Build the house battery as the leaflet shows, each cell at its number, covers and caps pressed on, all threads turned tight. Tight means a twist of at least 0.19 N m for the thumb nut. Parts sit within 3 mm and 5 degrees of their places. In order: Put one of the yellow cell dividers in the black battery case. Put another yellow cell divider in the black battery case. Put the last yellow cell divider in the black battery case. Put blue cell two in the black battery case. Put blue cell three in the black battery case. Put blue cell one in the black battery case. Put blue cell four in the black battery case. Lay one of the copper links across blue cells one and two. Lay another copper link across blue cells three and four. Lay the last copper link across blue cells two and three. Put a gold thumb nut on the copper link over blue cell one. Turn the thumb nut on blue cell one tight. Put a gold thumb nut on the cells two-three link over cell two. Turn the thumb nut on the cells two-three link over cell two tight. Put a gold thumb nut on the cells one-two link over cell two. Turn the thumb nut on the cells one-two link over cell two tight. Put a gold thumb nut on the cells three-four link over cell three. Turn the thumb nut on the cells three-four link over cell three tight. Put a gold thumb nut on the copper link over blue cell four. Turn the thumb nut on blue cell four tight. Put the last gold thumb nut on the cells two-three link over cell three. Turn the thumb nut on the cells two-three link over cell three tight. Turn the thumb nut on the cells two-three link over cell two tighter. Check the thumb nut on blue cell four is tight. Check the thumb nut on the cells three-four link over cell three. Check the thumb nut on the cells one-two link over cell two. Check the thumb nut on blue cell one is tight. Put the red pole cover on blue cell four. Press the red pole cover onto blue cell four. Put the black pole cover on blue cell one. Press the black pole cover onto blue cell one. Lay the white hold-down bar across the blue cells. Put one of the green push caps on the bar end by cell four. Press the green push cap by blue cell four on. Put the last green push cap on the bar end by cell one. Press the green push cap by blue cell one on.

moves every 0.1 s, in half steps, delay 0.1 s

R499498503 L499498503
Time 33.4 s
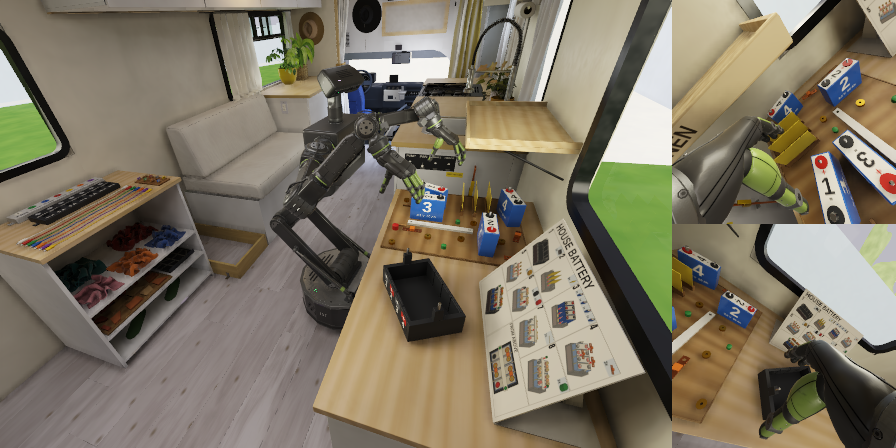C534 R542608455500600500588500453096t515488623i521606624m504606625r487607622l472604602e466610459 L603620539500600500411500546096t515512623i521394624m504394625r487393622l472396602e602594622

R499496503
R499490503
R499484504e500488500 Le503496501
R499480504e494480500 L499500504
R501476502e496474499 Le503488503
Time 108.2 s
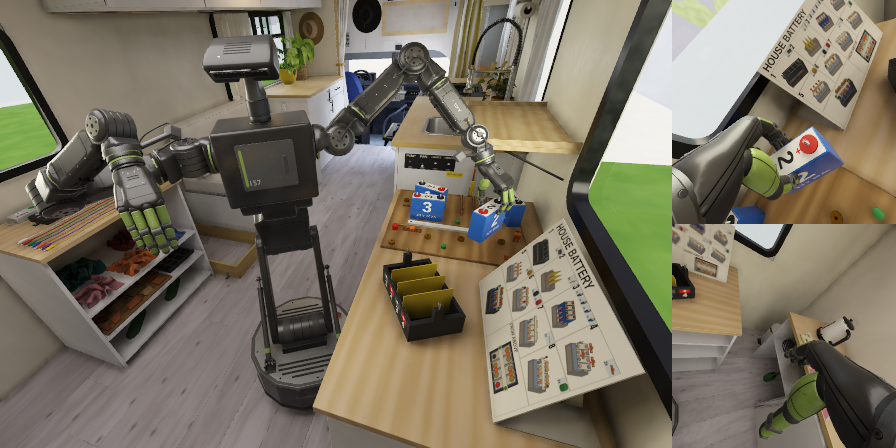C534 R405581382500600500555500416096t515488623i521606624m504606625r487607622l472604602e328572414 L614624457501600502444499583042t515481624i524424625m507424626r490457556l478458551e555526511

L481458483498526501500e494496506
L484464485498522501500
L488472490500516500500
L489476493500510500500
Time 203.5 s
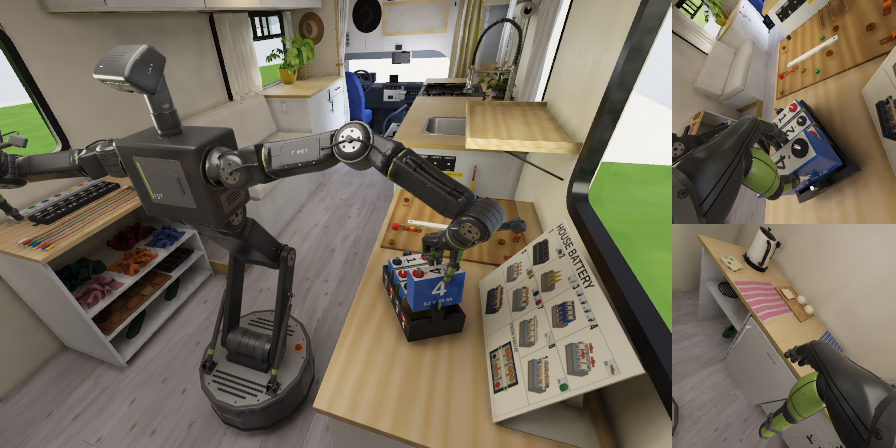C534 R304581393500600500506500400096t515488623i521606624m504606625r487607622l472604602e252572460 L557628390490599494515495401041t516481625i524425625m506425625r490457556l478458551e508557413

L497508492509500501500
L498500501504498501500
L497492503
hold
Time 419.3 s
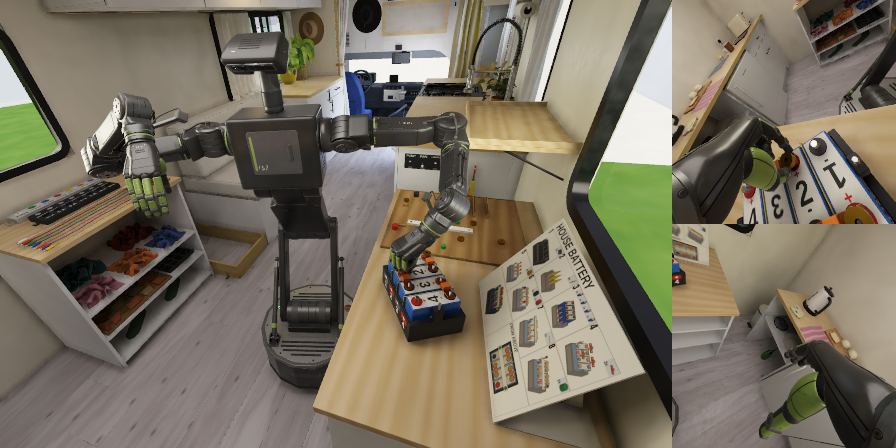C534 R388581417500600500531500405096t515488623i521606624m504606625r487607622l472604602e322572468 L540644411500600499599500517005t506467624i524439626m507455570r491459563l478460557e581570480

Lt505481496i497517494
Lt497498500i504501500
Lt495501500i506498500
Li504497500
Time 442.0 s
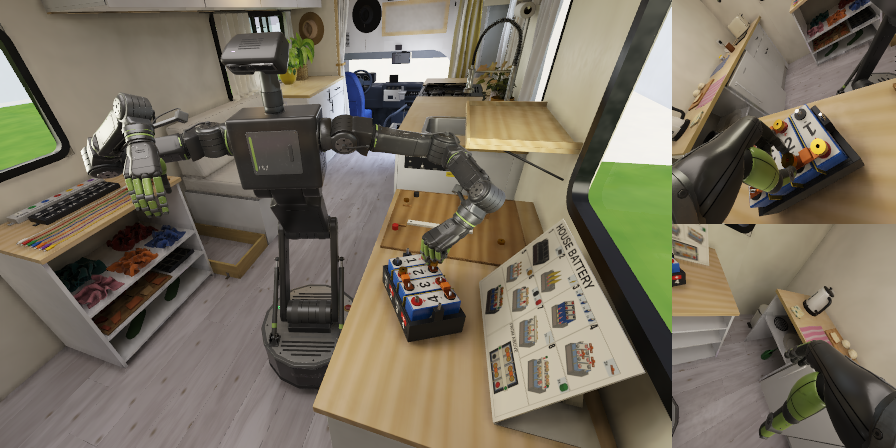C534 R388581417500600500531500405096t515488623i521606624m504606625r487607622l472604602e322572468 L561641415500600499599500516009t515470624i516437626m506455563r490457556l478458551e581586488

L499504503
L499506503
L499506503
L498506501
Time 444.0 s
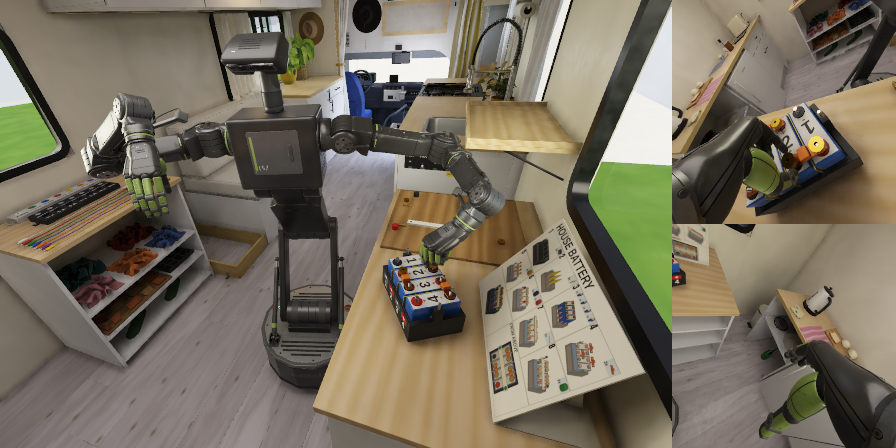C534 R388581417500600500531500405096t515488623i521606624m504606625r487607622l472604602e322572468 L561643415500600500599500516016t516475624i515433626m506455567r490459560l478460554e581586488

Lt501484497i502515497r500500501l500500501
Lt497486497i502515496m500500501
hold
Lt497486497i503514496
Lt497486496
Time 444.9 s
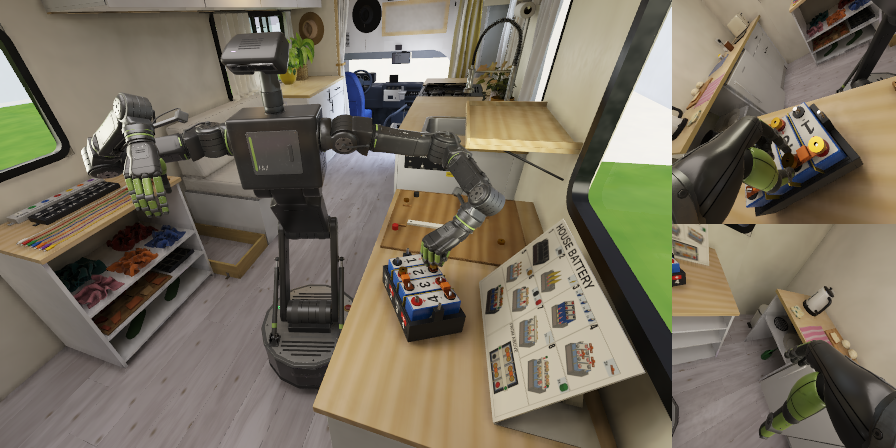C534 R388581418500600500531500405096t515488623i521606624m504606625r487607622l472604602e322572468 L561643415500600500599500516007t509469624i522439626m506455570r490459562l478460556e581586488

hold
Lt495496499i503504499
Lt495499500i504501500
Lt495501500i505500500
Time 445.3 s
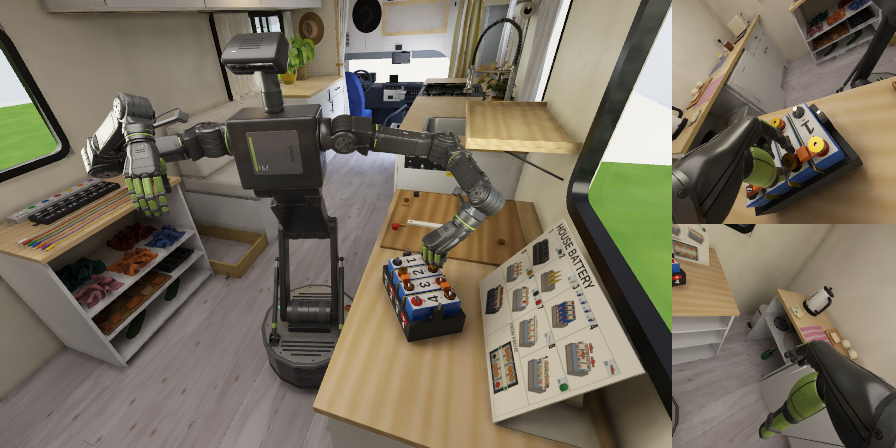C534 R388581418500600500531500405096t515488623i521606624m504606625r487607622l472604602e322572468 L561643415500600500599500516003t503466624i527441626m506455570r490459562l478460556e581586488

Lt499503500i502498500
Lt505506500i496494500
Lt512508500i489492500
Lt515507500i486494500
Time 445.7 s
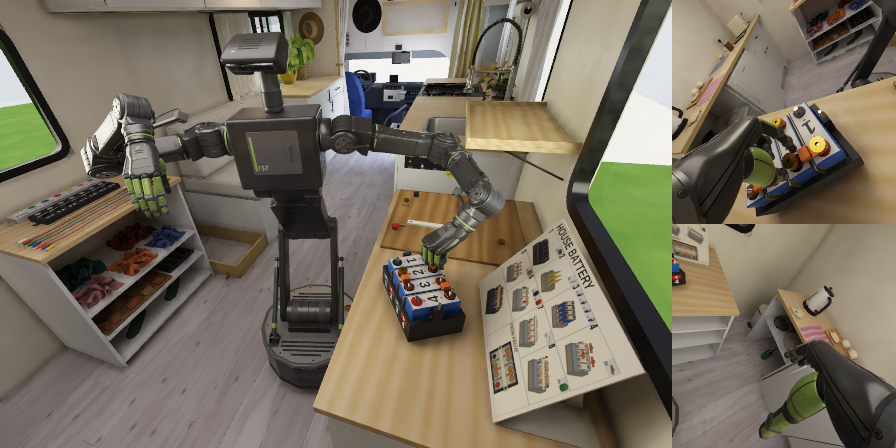C534 R388581417500600500531500405096t515488623i521606624m504606625r487607622l472604602e322572468 L561643414500600500599500516006t501469625i529439626m506455570r490459562l478460556e581586488

Lt511502499i489499499
Lt506494499i496506499
Lt502487497i500513497
Lt501485497i502515497
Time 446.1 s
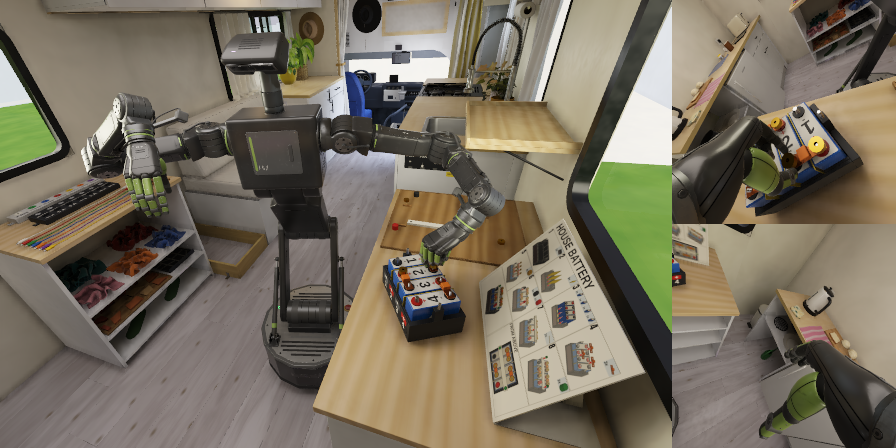C534 R388581417500600500531500405096t515488623i521606624m504606625r487607622l472604602e322572468 L561643415500600500599500516011t516472624i516436625m506455570r490459562l478460556e581586488

Lt498486497
Lt497486497i502514496
Li503514495
Lt497485496i504514495
Lt497484496i505515495
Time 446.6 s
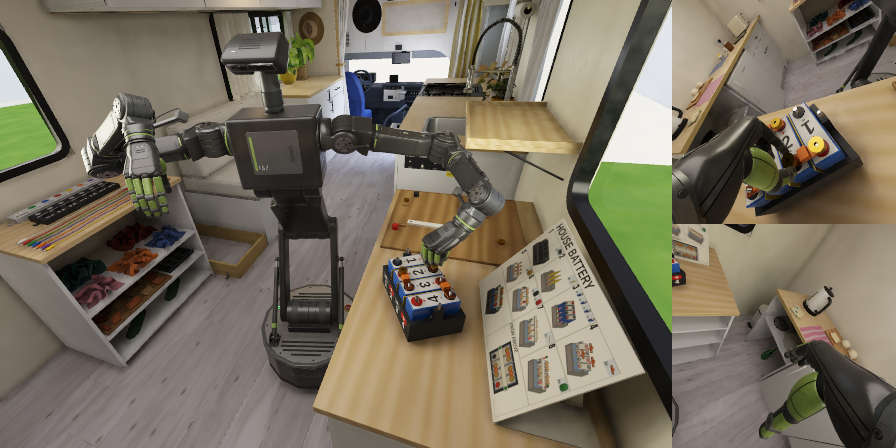C534 R388581418500600500531500405096t515488623i521606624m504606625r487607622l472604602e322572468 L561643415500600500599500516009t514471625i516438626m506455570r490459562l478460556e581586488

Lt497483497i504515496
Lt498482497i503516496
hold
Lt502483497i499516495
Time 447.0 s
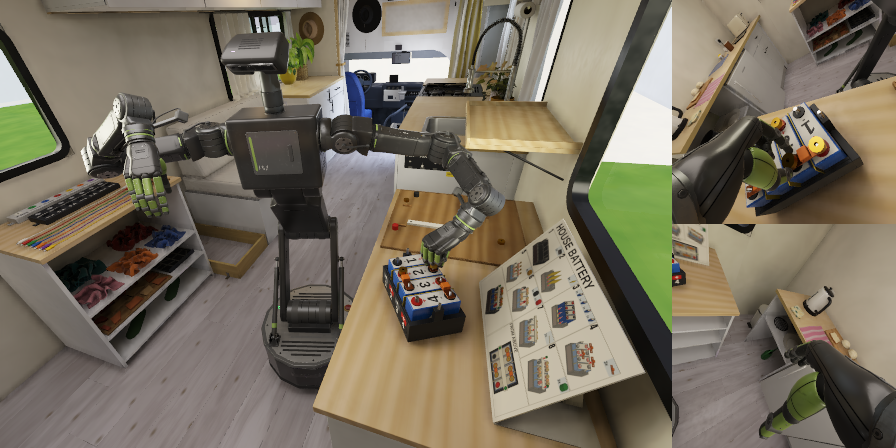C534 R388581418500600500531500405096t515488623i521606624m504606625r487607622l472604602e322572468 L561643415500600500599500516006t507468625i524439626m506455570r490459562l478460556e581586488

Lt496498499i503502499
Lt494501499i504499499
Lt496502500i503498500
Lt502505500i498495500
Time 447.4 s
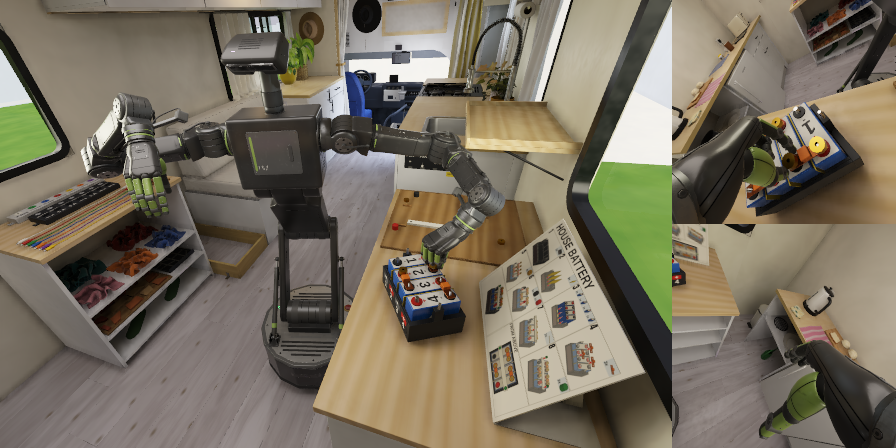C534 R388581417500600500531500405096t515488623i521606624m504606625r487607622l472604602e322572468 L561643414500600500599500516002t501466624i529442626m506455570r490459562l478460556e581586488

Lt509508500i491492500
Lt515507500i486493500
Lt513504500i488497500
Lt508497499i493503499
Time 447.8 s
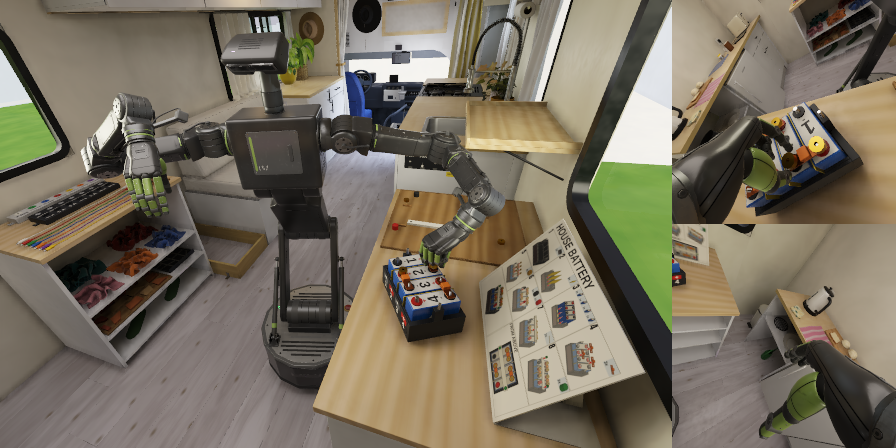C534 R388581418500600500531500405096t515488623i521606624m504606625r487607622l472604602e322572468 L561643415500600500599500516014t511474624i519433626m506455570r490459562l478460556e581586488

Lt503490498i499511498
Lt501485497i501515497
Lt498486497i502515497
hold
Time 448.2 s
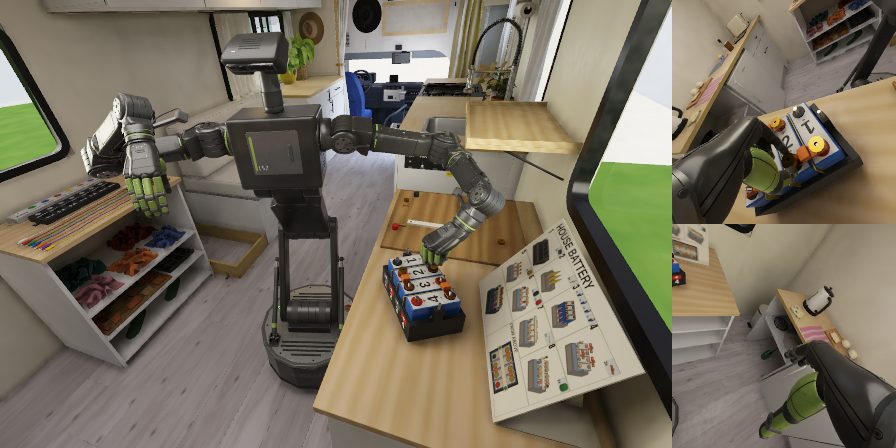C534 R388581417500600500531500405096t515488623i521606624m504606625r487607622l472604602e322572468 L561643415500600500599500516010t516471624i515437626m506455570r490459562l478460556e581586488

Lt497486497i503514496
Lt497485496i504514495
Lt497484496i505515495
Lt497483496i504515495
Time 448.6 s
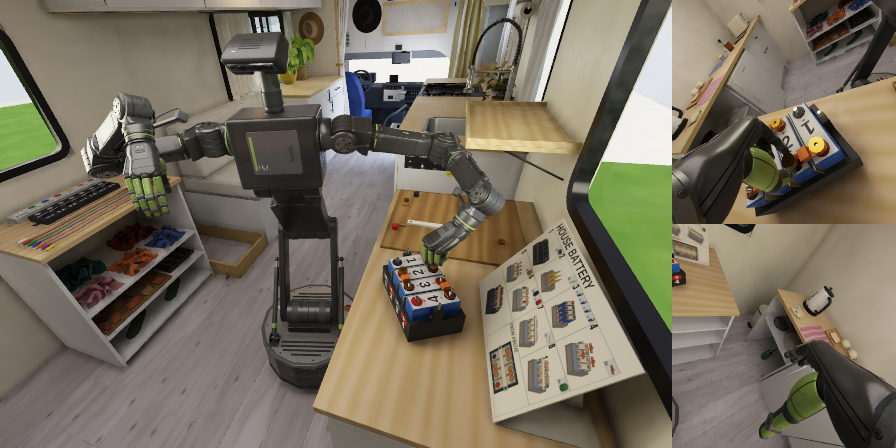C534 R388581418500600500531500405096t515488623i521606624m504606625r487607622l472604602e322572468 L561643415500600500599500516009t513471625i518438626m506455570r490459562l478460556e581586488

Lt498482497i503516496
Li501516495
Lt501482497i500516495
Lt496496499i503504499
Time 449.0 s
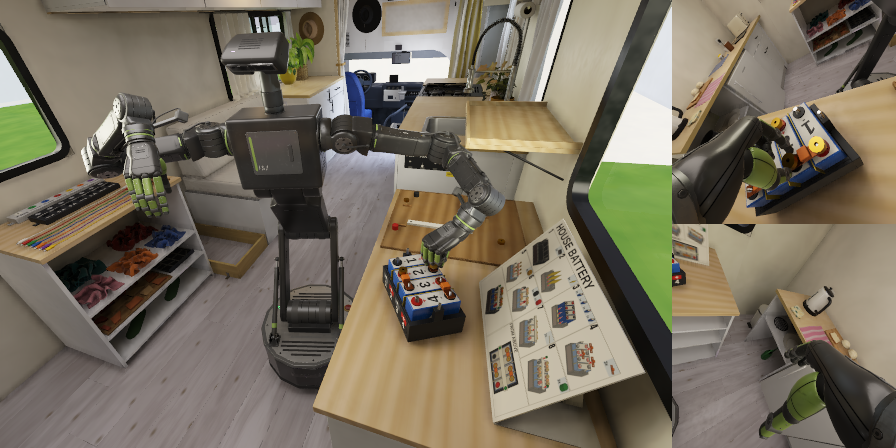C534 R388581418500600500531500405096t515488623i521606624m504606625r487607622l472604602e322572468 L561643415500600500599500516005t506468625i525440626m506455570r490459562l478460556e581586488

Lt495499499i504501499
Lt495501500i504499500
Lt499504500i500497500
Lt506507500i494494500
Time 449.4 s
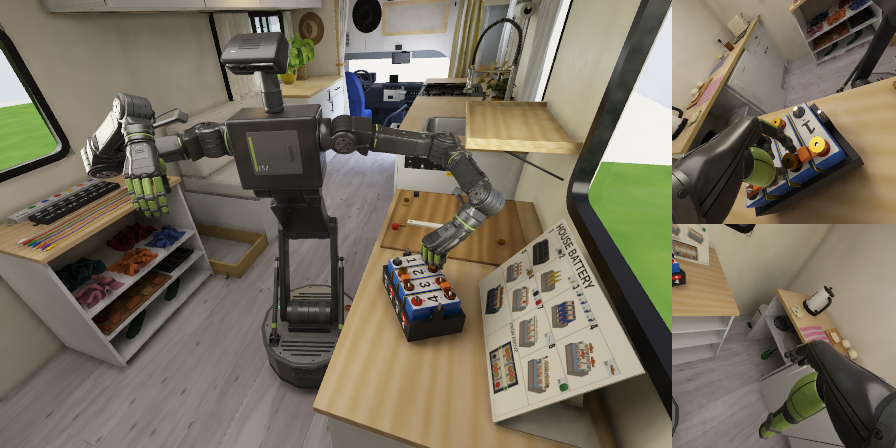C534 R388581417500600500531500405096t515488623i521606624m504606625r487607622l472604602e322572468 L561643414500600500599500516003t500466624i530441626m506455570r490459562l478460556e581586488

Lt514508500i488493500
Lt515506500i486495500
Lt510501500i491500500
Lt505493498i497508498
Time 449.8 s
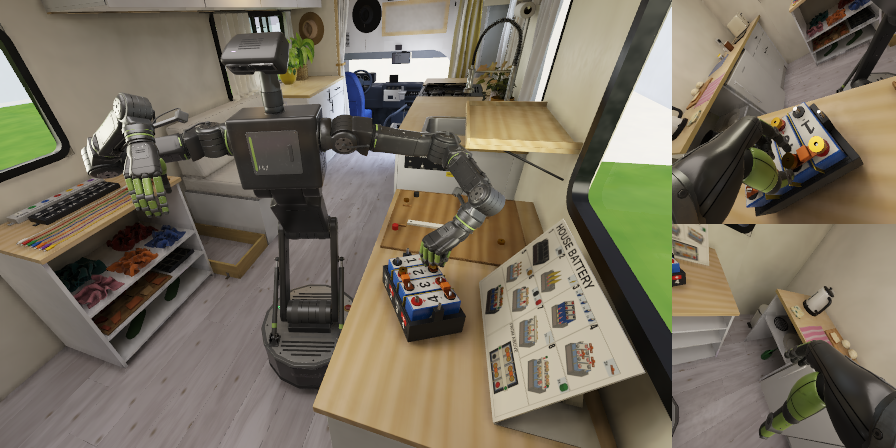C534 R388581418500600500531500405096t515488623i521606624m504606625r487607622l472604602e322572468 L561643415500600500599500516015t514474625i517433626m506455570r490459562l478460556e581586488

Lt501486497i501514497
Lt501485497i502515497
Lt498486497i502514496
Lt498486497i503514496
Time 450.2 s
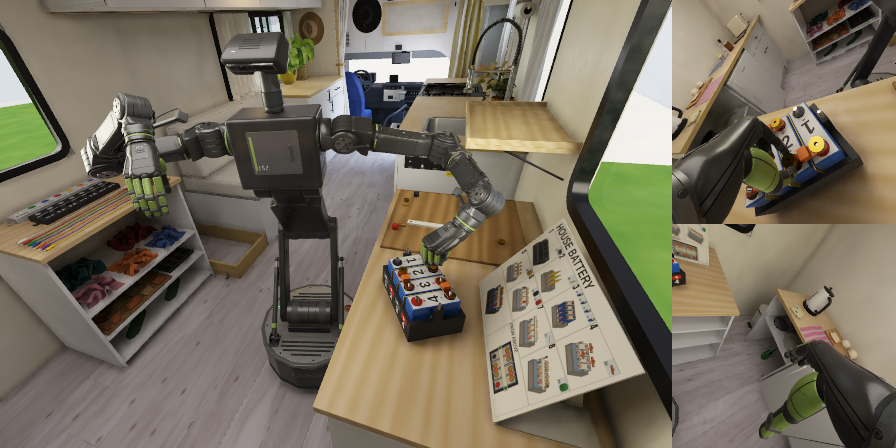C534 R388581417500600500531500405096t515488623i521606624m504606625r487607622l472604602e322572468 L561643415500600500599500516010t516471624i515437626m506455570r490459562l478460556e581586488

Lt497485496i504514495
Lt497484496
Lt497484496i504515495
Lt497483497i503516496
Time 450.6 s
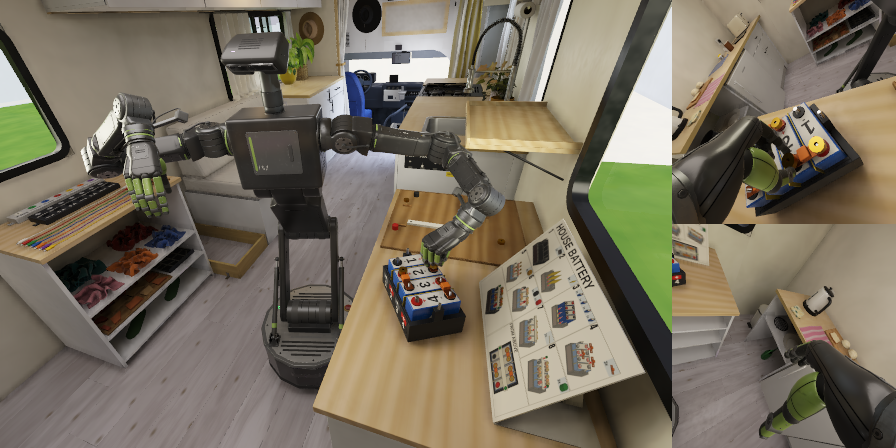C534 R388581417500600500531500405096t515488623i521606624m504606625r487607622l472604602e322572468 L561643415500600500599500516009t512470624i519438626m506455570r490459562l478460556e581586488

Lt499482497i503516496
Lt500482497i500516495
Li498516495
Lt496498499i503502499
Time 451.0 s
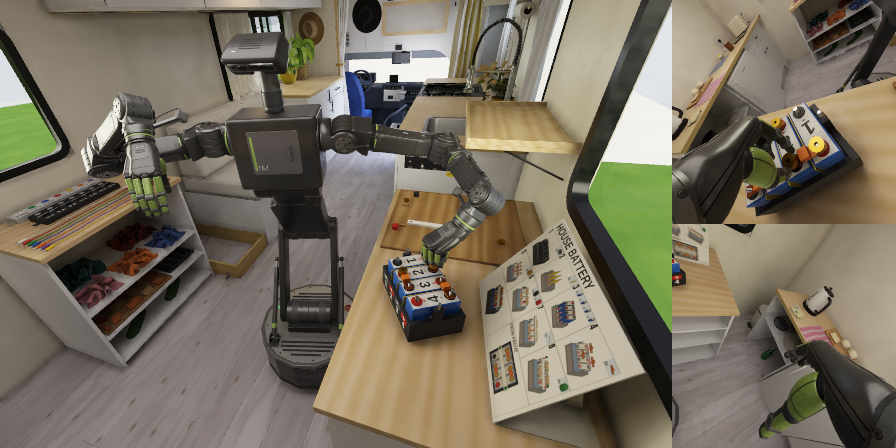C534 R388581418500600500531500405096t515488623i521606624m504606625r487607622l472604602e322572468 L561643415500600500599500516003t504466625i527441626m506455570r490459562l478460556e581586488

Lt495501500i505499500
Lt497503500i503498499
Lt503506500i497495500
Lt511508500i490492500
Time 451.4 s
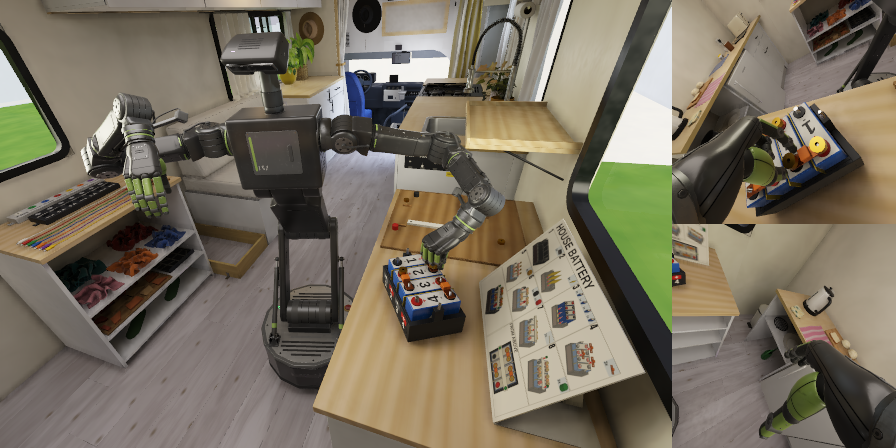C534 R388581417500600500531500405096t515488623i521606624m504606625r487607622l472604602e322572468 L561643414500600500599500516004t500467624i531441626m506455570r490459562l478460556e581586488

Lt515507500i485493500
Lt512503500i488498500
Lt507496499i495505499
Lt503488498i500512498
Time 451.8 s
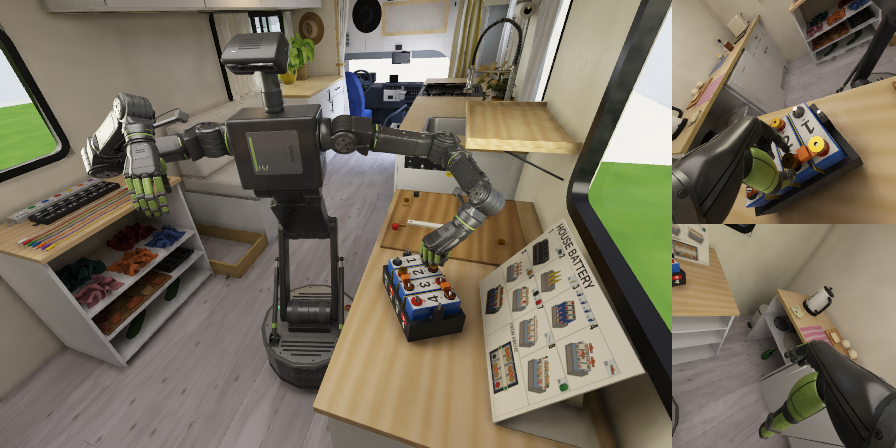C534 R388581418500600500531500405096t515488623i521606624m504606625r487607622l472604602e322572468 L561643415500600500599500516015t514474625i516433626m506455570r490459562l478460556e581586488

Lt501485497i502516497
Lt498486496i502515496
Lt497486496
Li503514495
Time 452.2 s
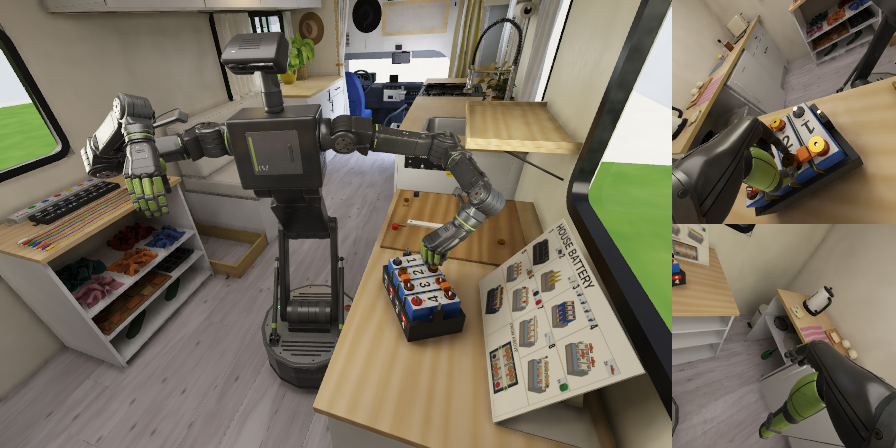C534 R388581417500600500531500405096t515488623i521606624m504606625r487607622l472604602e322572468 L561643415500600500599500516010t515471624i516437626m506455570r490459562l478460556e581586488

Lt497485496i504514495
Lt497484496i505515495
Lt497483497
Lt498482497i502516496
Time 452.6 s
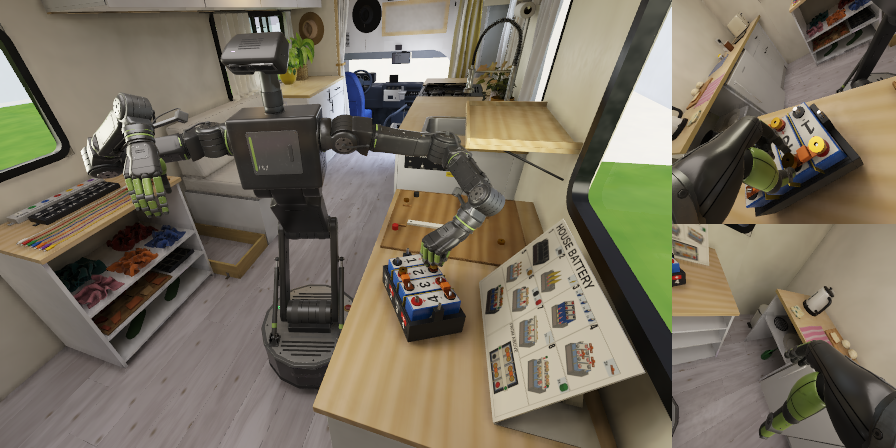C534 R388581417500600500531500405096t515488623i521606624m504606625r487607622l472604602e322572468 L561643415500600500599500516009t512470624i520438626m506455570r490459562l478460556e581586488

Lt500482497i501516495
Li499517495
Lt496497499i503503499
Lt495500500i504500500
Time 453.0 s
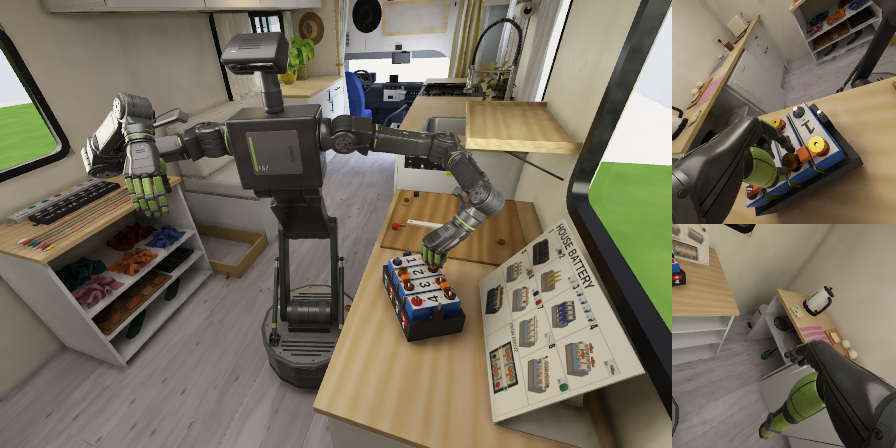C534 R388581418500600500531500405096t515488623i521606624m504606625r487607622l472604602e322572468 L561643415500600500599500516003t504466625i527441626m506455570r490459562l478460556e581586488

Lt495502500i503499500
Lt500505500i499496500
Lt508507500i493493500
Lt514507500i487493500
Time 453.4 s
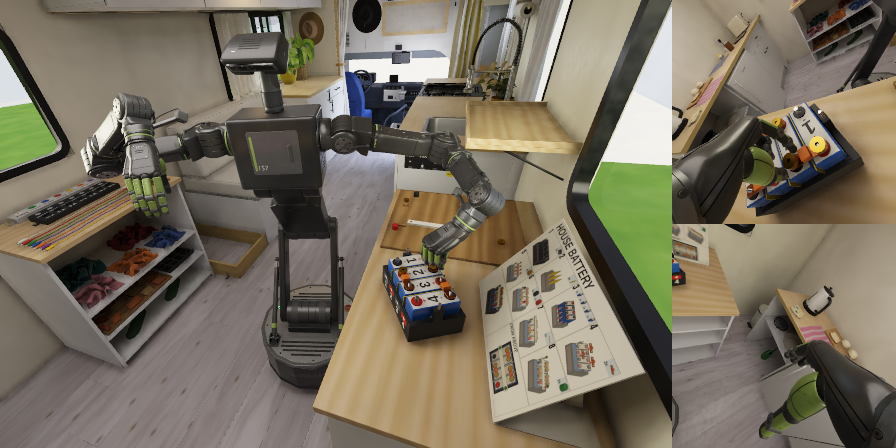C534 R388581417500600500531500405096t515488623i521606624m504606625r487607622l472604602e322572468 L561643414500600500599500516007t501469624i529439626m506455570r490459562l478460556e581586488

Lt515505500i487495500
Lt509499499i492502499
Lt504491498i498509498
Lt501485497i501515497
